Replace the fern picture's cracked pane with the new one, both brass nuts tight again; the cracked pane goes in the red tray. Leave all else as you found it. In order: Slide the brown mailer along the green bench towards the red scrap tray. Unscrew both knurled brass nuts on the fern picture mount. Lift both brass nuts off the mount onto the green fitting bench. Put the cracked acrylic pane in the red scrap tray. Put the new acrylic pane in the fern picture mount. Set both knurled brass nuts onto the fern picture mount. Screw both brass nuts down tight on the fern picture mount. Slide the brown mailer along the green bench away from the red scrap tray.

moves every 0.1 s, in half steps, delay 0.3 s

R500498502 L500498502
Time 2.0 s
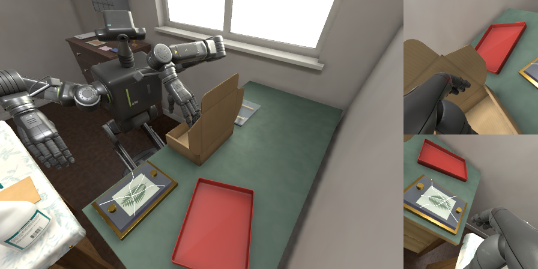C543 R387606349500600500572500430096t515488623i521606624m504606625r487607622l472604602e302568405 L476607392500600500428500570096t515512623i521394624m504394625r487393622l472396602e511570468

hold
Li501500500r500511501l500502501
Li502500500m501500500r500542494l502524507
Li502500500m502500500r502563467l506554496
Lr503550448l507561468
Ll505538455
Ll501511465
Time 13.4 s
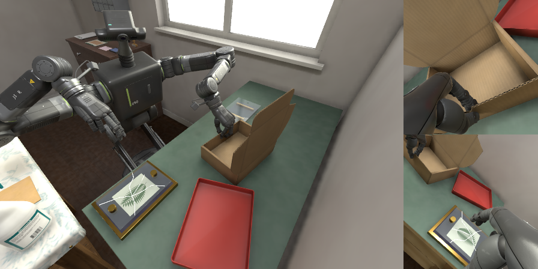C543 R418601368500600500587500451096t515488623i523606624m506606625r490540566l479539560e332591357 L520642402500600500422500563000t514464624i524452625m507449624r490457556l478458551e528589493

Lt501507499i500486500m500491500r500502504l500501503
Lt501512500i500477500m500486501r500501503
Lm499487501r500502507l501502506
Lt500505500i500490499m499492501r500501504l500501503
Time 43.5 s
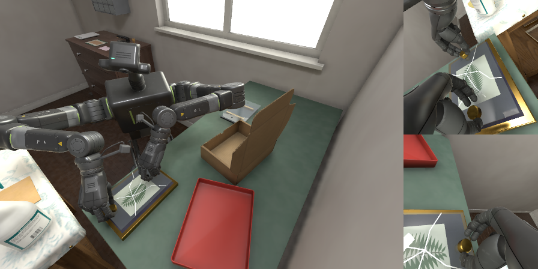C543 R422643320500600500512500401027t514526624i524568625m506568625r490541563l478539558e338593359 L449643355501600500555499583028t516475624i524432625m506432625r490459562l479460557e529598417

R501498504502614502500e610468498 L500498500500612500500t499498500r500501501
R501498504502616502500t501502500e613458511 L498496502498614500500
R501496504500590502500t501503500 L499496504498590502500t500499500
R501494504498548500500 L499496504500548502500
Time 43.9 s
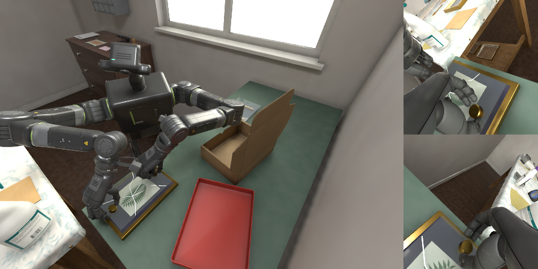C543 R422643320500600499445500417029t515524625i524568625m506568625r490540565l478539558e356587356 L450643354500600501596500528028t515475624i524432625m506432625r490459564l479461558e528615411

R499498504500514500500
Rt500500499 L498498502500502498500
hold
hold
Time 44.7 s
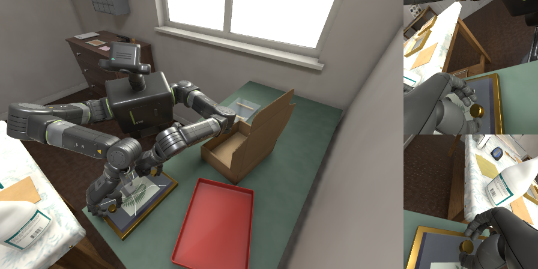C543 R422642320500600500411500453028t516525624i524568625m506568625r490540565l478539559e372582358 L450642354500600500598500479027t515474624i524432625m506432625r490460565l479461558e518618403

R499496504500434500500i500496500m500495500 L501498504500434498500i500504500m500505500
R500496502500408500500t500503500i500499500m500499500e423502505 L500498502500408498500t501496499i499502499m500501499r500500499
R500496502500394500500t501509498i499496498m500498498r500500498l500500498 L500498502500394500500t501491498i499503498m500501498r500500497l500500498
R501496504500392500500t501515496i499494497m500496497r500500497e404518509 L501498504498392502500t501486497i498505498m500504498
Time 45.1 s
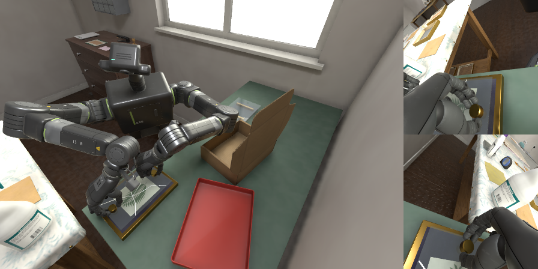C543 R422643320500600500422500438021t515525624i524561625m506562625r490540566l479539559e369581359 L450643354500600500600500497021t515475624i524438625m506438625r490460566l479461559e521618404

R501498504500392500500t501517495i498492497m499493496l501500497 L501496504498392502500t502484496i499507498m499505498r500500497l501500497
R498496502500392500500i498491497m499492497r500500497 L499496504500392500500m499506498r500500497
R498496502500390498500r500500497l501501497e408550510 L498496502500390500500t503485496i499510497m499508497r500500497l501499498e480428502
R498496502500390498500t500514496 L498498502500388500500t503485496m500508497r500500497l500500498
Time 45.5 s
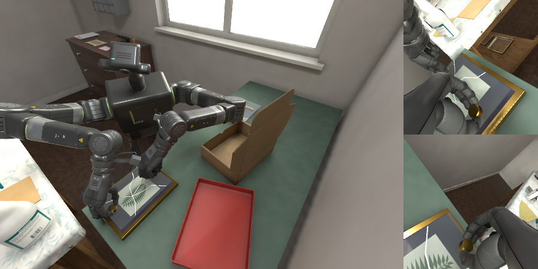C543 R423643320499600500471500404018t516528624i524560625m507561625r490540564l479539558e353582360 L450643355501600500584499554018t514472624i524439625m506439624r490460564l478460558e530612413

R498496502500392498500r500500497l500500498 L498496502500390500500r500500497l500500498
R498496500500398498500l500500498e467540501 L498496502500396500500e429444469
R500496500500402498500m500494497r500501497l500500498e478550493 L500498502500400498500r500499497l500499498
R500496500500402498500e496570474 L500498502500400498500
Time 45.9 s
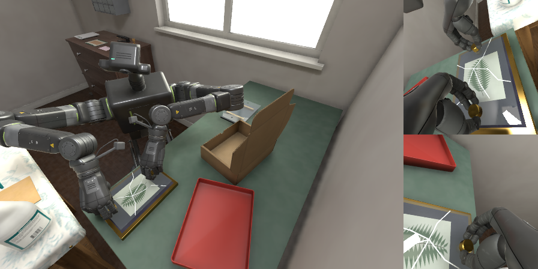C543 R423643321499600500551501414017t516528624i523560625m506561624r490540560l479540554e335591362 L450643355500600500518500598017t514471624i525440625m506440624r491460560l479460555e527599415

R500496500502402500500t499515496m500494498l500501499 L500498502500398498500
R500496500502396500500 L500496502502394500500t504484495r499499499l500499498e403466469
R500496502502390500500r500501499l500501499 L501498504502388500500e392458477
R502496502502386500500 L501496504502386500500e399484471
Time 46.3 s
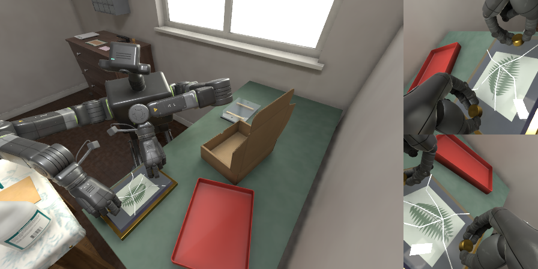C543 R423643321499600499593501463017t516528624i523560625m506560624r490541558l479540552e329601361 L450643355499600500453500588017t514472624i525440625m506440624r491459557l479459552e514589409

R502496502502398500500 L501496504502398498500i498508498r500498499
R502498502502434500500m500493497r499501499l500501499 L501498504502436498500
R503496503
L501496504500496500500t502487497i498507498m500505498
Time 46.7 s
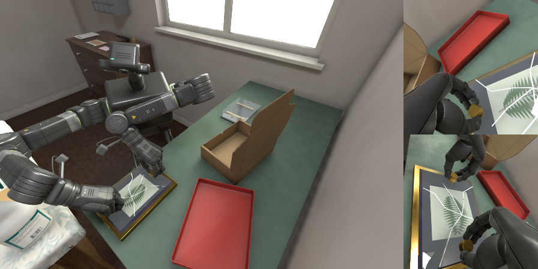C543 R422643320500600499594501534017t515528624i523560625m506561625r490541557l478541551e338608354 L450643355500600500406500534017t515472624i525440625m506440624r490458556l478458551e495583404

Rt499514496m500494497r500501500 Lt501489498i498506498m500504499
Rt499509498i499494499m500496499
R501496504502506500500t500504499i500498499m500498499 L501498504500506500500t500495499i500503499m500502499
R501496504502514500500t501500500i500501500m500501500r500499500 L501498504500514500500t500500499i501500500m500500499
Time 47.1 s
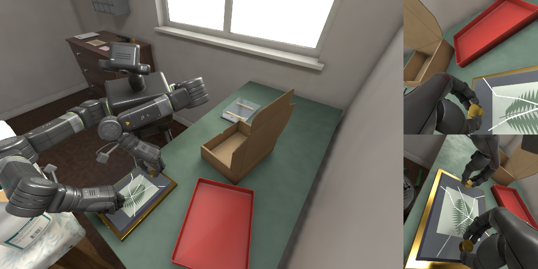C543 R422643320500600499586500552017t515528624i523560625m506561625r489542556l478542551e344610351 L450642355500600500401500516017t516472624i524439626m506440624r490457556l478458551e490585401

R501498504500544502500t501500500 L500498502500544500500t500501499i500499500m500499499
R500498502500580502500t501499500i500502500m500502500 L500498502500580502500t500501500i500498500m500498500e554478529
R501496504500604500500t501499500i500503500m500502500 L501498504498604502500t500502500i500498500m500497500
R501496504500610498500t500497500i500503500m500503500 L501496506498610500500t500503500i500496500m500496500
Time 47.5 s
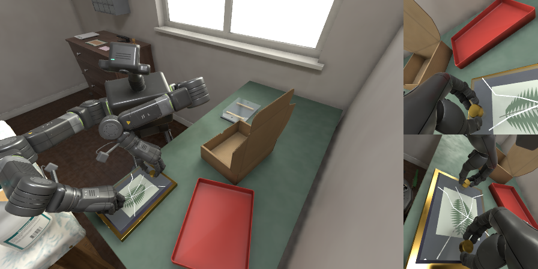C543 R422642320500600500589500546020t514526624i524561625m506562625r490542556l478542551e344610352 L450643355500600500402500522019t516473624i525438626m506440624r490457556l478458551e490585401

R503498503498606498500t500499500 L501498504500606500500t500502500
R502498502498602500500e479464523 L502498502500602500500t500499500
R502496502500602500500t500501500i500503500m500502500r500499502l500499501 L502498502500602502500i500499500m500498500r500501501l500500501
R501496504500604498500i500503500m500502500r500498503l501497503 L503498503500604502500i500498500m500498501r500502504l500501504
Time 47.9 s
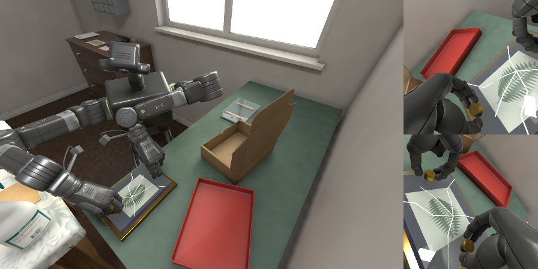C543 R422643320499600500598501481025t515524624i524564625m506565625r490542556l478542551e332607357 L450642355500600500437500578026t516476624i525434626m506436624r490457556l478458551e503583407

R501496504500606498500m500502500r500498503l501498505 L501498504500606502500m500498501r500501503l501503504e576556530
R503496503500606500500r500500505e555450490 L500498502498606502500i499499500r500501506l501502505
R502496502500608502500i500501500r500500503l501499503 L500498502498604502500t499500500m500499500l501501504
R502496502498606502500r500500502l500500502 L502498500498602502500r500501505
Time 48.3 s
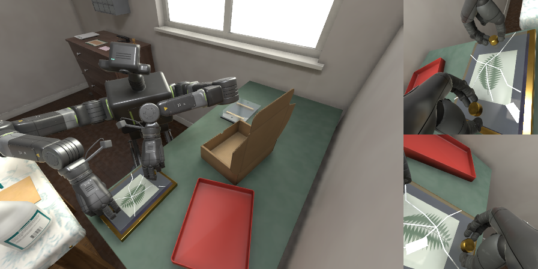C543 R422643320500600500564500423027t515525624i524567625m506567625r490540558l478540553e330601361 L450643355500600501501499600027t516475624i524432626m506433625r490458558l478459553e520591413

R500498502498604502500r500500502l500500502e593460483 L502498500500602502500r500500502l500500502e514592480
R500500502500606502500 L500498500500604500500r500500502e492600463
R500498502500612500500e608470488 L500498502500612500500r500500501l500500501
R501498504502616502500r500500502l501500501e615464499 L500498502500616500500l500500501
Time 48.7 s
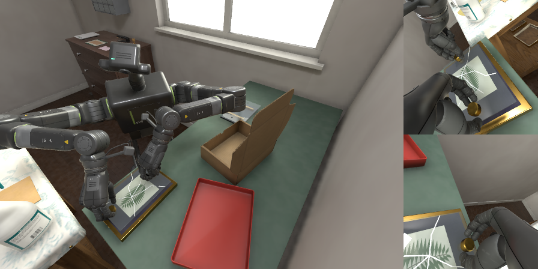C543 R423642320500600500499500400028t515525624i524568625m506568625r490540562l478539557e342592358 L450643355500600500565500576028t515475624i524432626m506432625r490459564l479461558e530602416

R499498504502616502500l501500501e615458511 L500498502500618502500r500501501
R499496504500594502500r500500502l500500501 L499498504498594502500
R501494504498554500500l500500501 L499496504498554502500
hold
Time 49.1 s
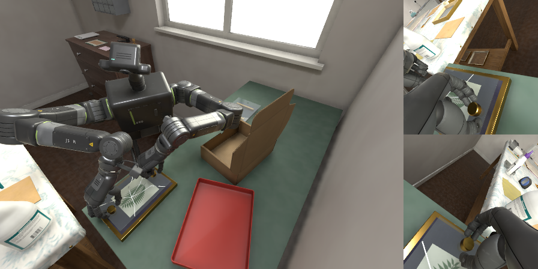C543 R423643320500600500439500421028t515525624i524568625m506568625r490540564l479539558e361585357 L450642354500600500598500522028t515475624i524432626m506432625r490459565l479461559e526617409

L498498502500502498500
hold
hold
hold
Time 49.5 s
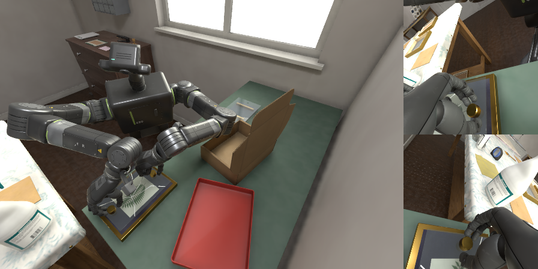C543 R423642320500600499411500454028t515525624i524568625m506568625r490540566l479539559e372581358 L450642355499600500598501479028t515475624i524432626m506432625r490460566l478461559e518619403

R500498502500496500500t500505500i500495500m500495500 L500498502500496500500t500495500i500506499m500505500
R500498502500490500500t500510500i500490500 L500498502500490500500t500490500
R500498502500478500500t500504500i500498500m500495500 L500498502500478500500t500494500i500506500m500505500
R500498502502462500500t500504500i500503500m500501500e479492505 L500498500500462498500t500502500i500504500m500499500
R500498502502434500500t501503499i499495499m500498499 L498498502500434498500t501497499i500501500m500503499
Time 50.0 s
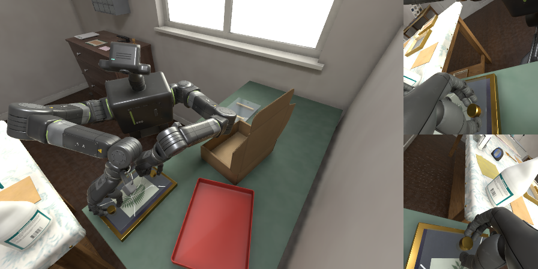C543 R423642320500600500412500453026t515526624i524567625m506567625r490540566l479539559e372582358 L450642355500600500598501480026t515474624i524433626m506433625r490460566l478461559e518619403

R500498500500408500500t501509497i499490498m500495498r500501498l500500498 L500498500500408498500t502489497i499503499m500506498r500499498l501500498
R500498500500394500500r500500497l501500497 L500498500498394500500t502483495i498506497m500509496r500500497e552466548
R500496500500390500500t501511497m500494498r500500497e401522508 L500498500498392500500i498507497r500500497l501499497
R500496502500392498500t501512497i499492498r500500497l501501497 L500498500498392502500t500484495i499508497m499509496r500500497
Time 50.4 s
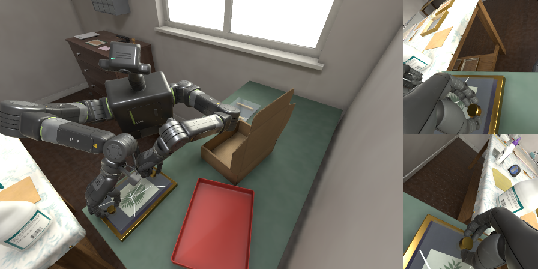C543 R422642320500600501432500427019t515531624i524566626m506565625r490540566l479539559e366580359 L450642355501600500599499513019t515470624i524438626m506435626r490460566l478461559e523618406

R500496502500394498500t501511497r500500497e404540511 L498498500500392502500m499509497r500500497l500500498
R500498502500392498500t501512497r500500497l500500498 L498498500500392502500i499507498r500500497l500500498
R500498502500390500500r500500497l500500498 L498498502500390500500r500500497l500500498
R500498502500392498500t501511497l500500498e438552508 L500498502498390500500
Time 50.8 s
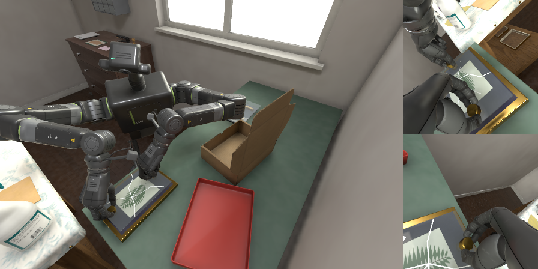C543 R422642320499600501498501400018t515531624i524564626m506564625r490540562l479540555e348584360 L450643354501600500566499575017t516469624i524439625m506436625r490460562l479460556e530610414

R500498502500398498500t502512496i498492497r500501497l500501498 L500498502498396500500r500499497l500499498
R500496502498400498500t502514495i498491497m500493497l500501498e480528500 L502498502500400500500e423452466
R502496502498400500500t503516495m500492497e495568477 L502498502500400500500t501487496i499505498m500508497l500499498
R500496502498400500500r499501499l500501499 L503498503500400498500t500490497i499504499m500507498r499499499
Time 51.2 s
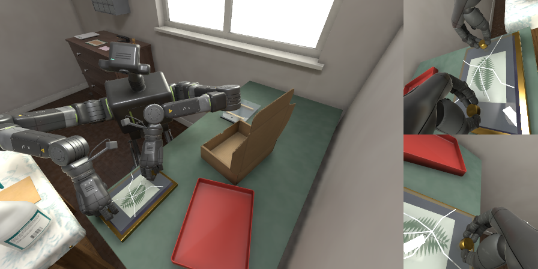C543 R422642320499600501564501423017t514531624i524564626m506564625r490540559l479540553e332594362 L449642354500600500500500600016t515469624i524439625m506436625r490460559l479460554e524598412

R500498502500396500500m500493497 L501498504500396500500t500489497l500499499e402458473
R500496502500390500500t501511497i499493498m500496499r500502499e555538463 L501498504502392500500t501487496i499505499m500508497r499499499e392444485
R501498504500388500500t500513496i498491498m500495498 L501498504500388500500t501485496m500509497r500499499
R501498504500398500500t500515495i498490497m500494497 L501498504500400500500t501487497m500508497r500498499
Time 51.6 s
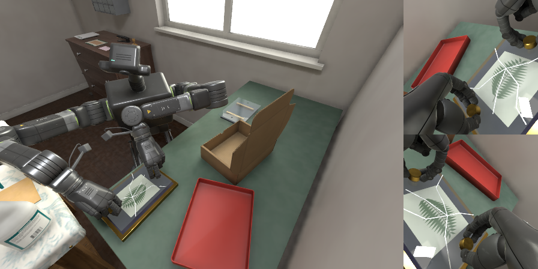C543 R422642320499600500598501480017t515532624i524564626m506563625r490541556l478541551e331605359 L449643354500600500438500578017t514469624i524438625m506436625r490459557l478459552e509590406

R500498502500436500500t501516495m500493497 L501498504500438500500t501486496i499506498m500509496
Rt501514496i499491497m500494498 Lt501485495i499507498m500510496
R501496504500496500500t501516495i499490497m500493498 L499498504
Ri498490497 Lm499510496
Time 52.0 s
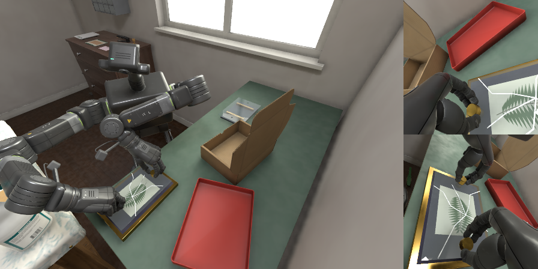C543 R422642320500600500588500547017t515532624i524564626m506563625r490543556l478542551e343611352 L449642354500600500402500520017t515468624i524438625m506435626r490457556l478458551e491584402

Rt501511497i498492498m500495498
Rt501509497i498494498 Lt500486496m499509497
R500498502498506500500t500504499i500497499m500498499 L501498504500506500500t500494498i499503499m500504498
R500498502498514500500t500501500i501500500m500501500e489494505 L501498504500514500500t500501500i500499500m501500500
R498498502498544500500t500499500i501501500 L501498504500544500500t500501500m501499500
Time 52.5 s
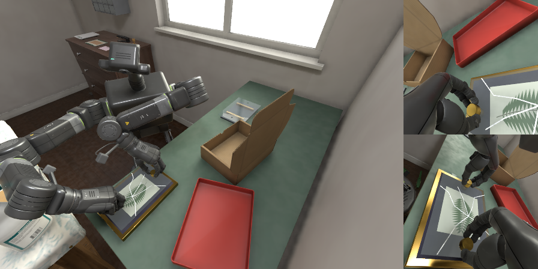C543 R422642320500600501586500552017t515531624i524564626m506563625r490543556l478542551e345611351 L449642354500600500401500516016t515468624i524438625m506435625r490457556l478458551e489585401

R498498502500582500500i500502500m500502500 L500498502500580500500t500501500i500499500m500498500e545474529
R500496502500604500500t500498500i499502500m500502500 L500498502498604500500t499502500i500498500m500498500e568472540
R500496502500608500500t500497500i499503500m500503500 L501496504498608500500t499503500i500497500m500497500
R503496503500606498500e458468530 L503498503500606502500i500497500m500498500
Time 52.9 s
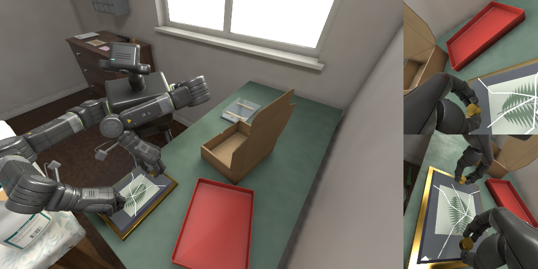C543 R422643320499600500594501534020t514530624i525565626m506565625r490543556l478542551e342610352 L449642354500600500406500534020t515470624i524437625m507434626r490457556l478458551e491584402

R503498503500604498500i500502500m500501500 L504498501500604502500t500502500i500497500m500500499r500501502l500500502
R503496503500602498500t501499500r500499502l500499501 L502498502500602502500t500502500m500501500r500502506l501502505
R500496502500604500500t501499500i500500499r500498504l500499504 L500496502498604500500r500502504l500501503
R500496502498606500500i500499500r500499503l500499503e536454496 L500496502498604502500r500503504l501502505
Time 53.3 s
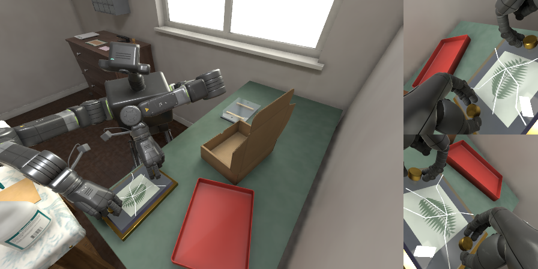C543 R422643320499600500593501465026t514527624i524568626m506568625r490543556l478542551e331606358 L449643354500600501451500587026t515473624i524434625m507431626r490457556l478458551e506582409

R502498502498606500500t500499500r500499506l501499505 L500498502498606502500r500502504
R503496503498606500500l500500503e571448486 L502498502500606502500i499500500
R503498503500606500500r500499505l500500503 L502498500500604502500l500500502
R500498502500604502500 L502496500500602502500r500499502e516588482
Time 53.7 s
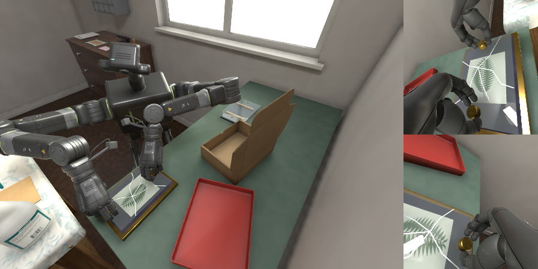C543 R422642320500600500549500413027t515526624i524569626m506568625r490541559l478540554e332599360 L449642354501600500519499598027t514474624i524432625m507432626r490460562l478460557e523591415

R500498502500606502500l500500501e601466483 L500498500498604502500e496600466
R500498502500608502500r500500501l501499502 L500500502500608502500
R501498504500612502500e610464498 L500500502500612500500t500499500
R499500504502614502500e613458509 L498498502500614500500
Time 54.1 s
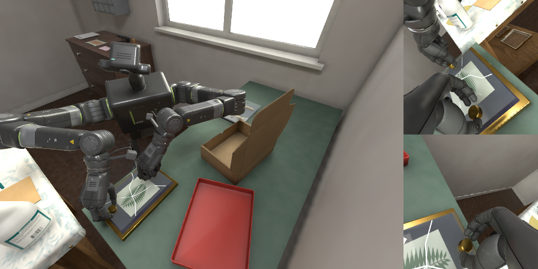C543 R422642320500600500482500402027t515526624i524568626m506568625r490540565l478540558e346590357 L449642354501600500577499564028t515475624i523432625m507432626r490460565l478461559e530605415

R499496504500596502500e593468512 L498496502498596502500
R501496504500556500500 L498496502500556502500
hold
L498498502500504498500
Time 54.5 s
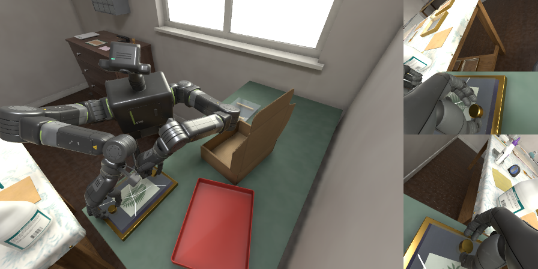C543 R422643320500600500420500439028t515525624i524568626m506568625r490540566l479539559e365583357 L449642354500600500600500495028t515475624i523432625m507432626r490460566l478461559e523617406

hold
hold
R500498502500496502500t500502500i499496500m500498500 L500498502500496500500i500502500m500503500
R500498502500490500500t500507500i499493500m500495500 L500498502500490500500i500505500m500506500
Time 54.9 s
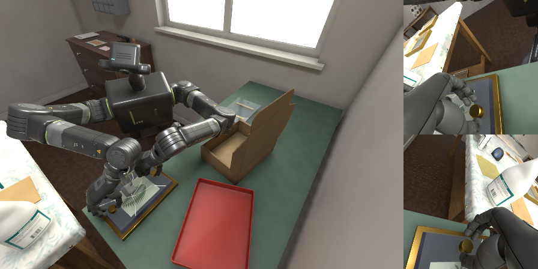C543 R422642320500600500412500453028t515525624i524568626m506568625r490540566l479539559e371582358 L449642354500600500598500479028t515475624i523432625m507432626r490460566l478461559e518618402

R500496502500478500500t500504500i500493499m500495500 L501498504500478500500m500506500
R500496502500464500500t500499500i500494499m500495500 L501498504500462498500i500505500m500506500
R498496502500434500500i500498500m500495500e452494507 L500498502500432498500i500505500m500505499
R500498502500408500500t500506498i499498499m500499499 L500498502500406500500t501497500i500501500m500502499
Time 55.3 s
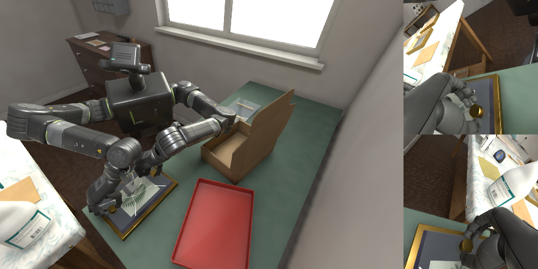C543 R423642320500600500414500449021t515528625i523563626m506565625r490540566l479539559e371582358 L449642354500600500599500483024t515475624i523435625m507436626r490460566l478461559e518618403

R501496504500394500500t501514497i499496499m500498498r500500498l500500498 L501498504498394500500t501491498i500503499m499504498r500500499l501500499e552462550
R501496504500392500500t501520495i499492497m500496497r500500497 L503498503498392500500t502485496i499505498m499506497r500500497l501500497
R500496502500392498500i499491497m500494497l501500497e400530510 L501496504498392500500t502483495i499507497m499509496
R498496500500394498500i498490497m500493497r500500497 L500498502500392500500t502485496r500500497l501500497
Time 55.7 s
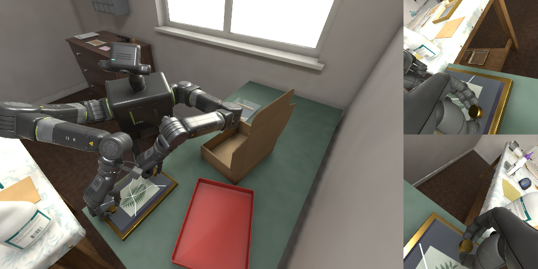C543 R423642320499600500447500415019t515527624i524561625m506561625r490540566l479539559e362581359 L449642354501600501595499531020t514474624i524439626m507439626r490460566l478461559e526617408

R500496500500392498500i498490497r500500497l501501498 L498496502500392500500t502485496i499508497m500511496r500500497l500500498
R500496502500390498500l500500498e422554509 L498496502500390500500l500500498
R500496502500392498500r500500497l500500498 L499496504498392498500t502484496r500500497l500500498
R498496500500396498500 L499496504498396498500
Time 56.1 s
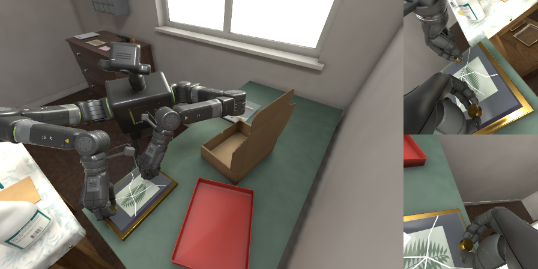C543 R423642320499600501516501401017t516530624i524562626m506562625r491540562l479539556e343586361 L450643354500600501551499586017t514472624i524439625m506439625r490460562l479461556e530605415

R500496500500402498500r499500497l500501498 L500496502500400498500i498507498r500499497l500499498e421450467
R502496500500404498500e497566476 L500496500500400498500
R502496500502400500500 L502496502500398498500
R500498500502396500500m500494498r500501499l500501498 L500498502500394498500m499509496r500499499l500499499e404472466
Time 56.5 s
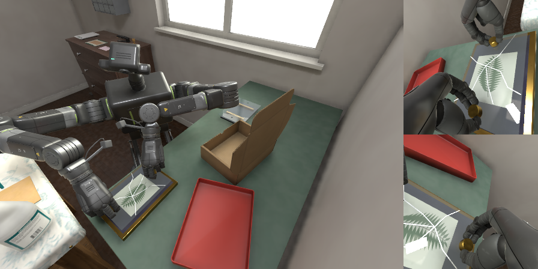C543 R423642320499600500577501436017t516530624i524561626m506562624r491540559l479540554e331596362 L449642355499600500484500599017t514472624i524440625m507440626r490460559l479460554e521594412

R500496502502390500500e557538463 L500496502500390498500e401476471
R500496502502388500500 L500496502502386498500
R502498502502398500500t500516495r500502499 L500498502502398498500r499499499l500499499
R503496503502436500500 L500496502500438498500
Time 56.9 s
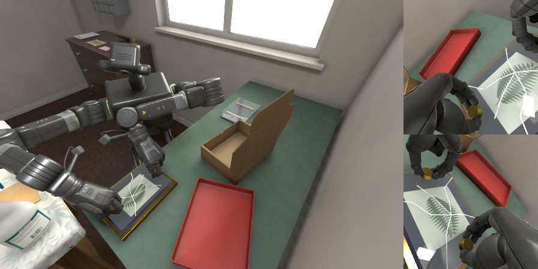C543 R423642320499600499600501497017t516530624i524562626m506562625r490540557l478541552e332607357 L450642355499600500425500566017t514472624i523440625m506440625r490459557l478459552e505587405

L501496504500476500500
hold
R503496503500498500500t500513496i499492497m500495498 Lr500499500
Lt502488497i500504499m500507497
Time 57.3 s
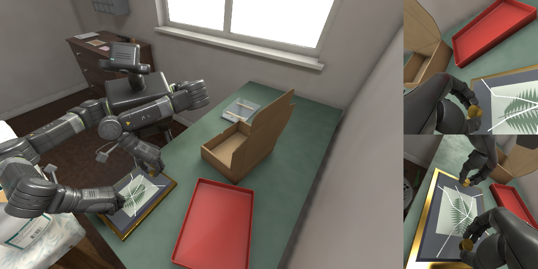C543 R423642320500600500586500551017t515530624i524561626m506562625r490542556l478541551e345611351 L449642354500600500401500517017t514472624i523440625m506440626r490458556l478458551e491587400

R501496504500500500500
Rt500512497i499494498m500496499
Rt500511497 Lt501490498m500507497
R501496504500506500500t500505499i499497499m500498499 L500498502500504500500t500495499i499502499m500503499
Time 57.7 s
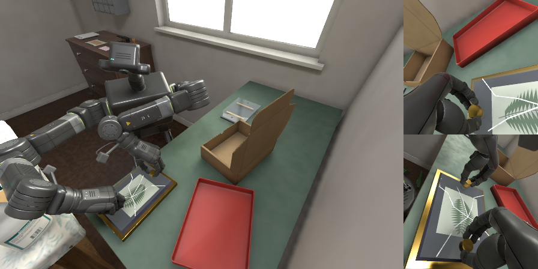C543 R423642320500600500585500552017t515529624i524561625m506562625r490542556l478541551e346612351 L449642355500600500401500516017t515472624i524439625m506440626r490457556l478458551e490587400

R501498504500514500500t501500500i500501500m500500499e489494505 L500498502500514500500t500501500i500499500m499500500e503494503
R501498504498544500500t500499500m500501500 L500498502500544500500m500499500e522482516
R500496502498580500500t501499500i500502500m500502500 L502498502500580500500t500502500i500498500m500498500e549466534
R500496502500604500500t501498500i500503500m500503500 L503498503500602500500t500502500i500497500m500498500
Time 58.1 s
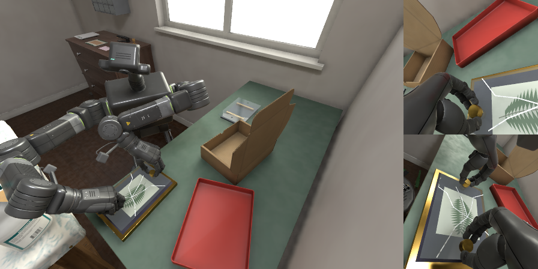C543 R423642320500600500587500550018t514528624i524561625m506562625r490542556l478541551e345612351 L449642355500600500402500518018t515473624i524439625m506440626r490457556l478458551e490587400

R500496502500608500500t501497500i500504500m500503500 L501496504500608500500t500504500i500496500m500496500
R502498502500606498500t500498500m500503500 L501498504500606500500i500496500m500496500
R503498503498602498500i500503500r500500501l500500501e474468522 L502498502498602500500t500500499i500497500m500495500r500500503l500500503
R501498504500602498500t500501500r500500503l500499503 L502498502498602502500t500498500i500498500r500501504l501502505
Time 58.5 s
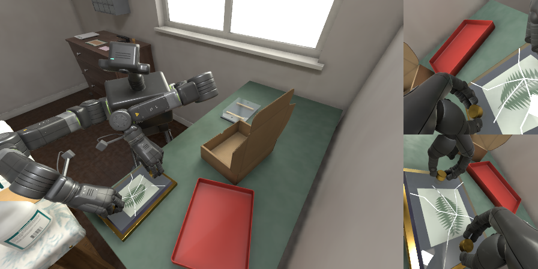C543 R422642320499600500600501499023t515526625i524564625m506565625r490542556l478541551e336609355 L449642355500600500424500565024t515475624i524436625m506437626r490457556l478458551e498582405

R501496504500604500500r500499503e512454508 L501496504500604502500t500497500m500498499r500502507l501503506
R502498502500606500500r500498507l501498505 L501498504500604502500l500501503
R502498502500608500500l500499504 L502500502500606502500r500500503l500500502
R502496502498608500500r500500504l500500503e570452484 L502498502500606502500r500500502l500500502
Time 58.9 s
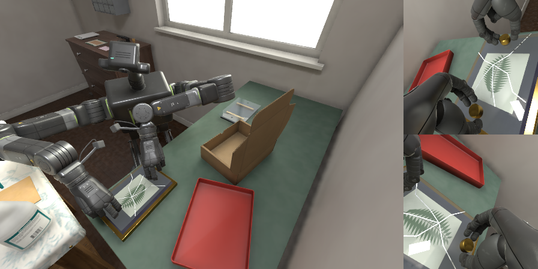C543 R423642320499600500582501442028t515525625i524567625m506568625r490542557l478541552e330603360 L449642354501600500475500597029t515476624i524433625m506432626r490458559l478459554e516587411

R500496502498606500500r500500502l500500502 L500498502500606502500r500500502l501501503
R501496504500606502500r500500502e595454485 L500496502498604502500l501501502e513578485
R500498502502610502500l501500502 L500498500500608502500r500501501e492598465
R502498502500614502500 L502500500500612500500
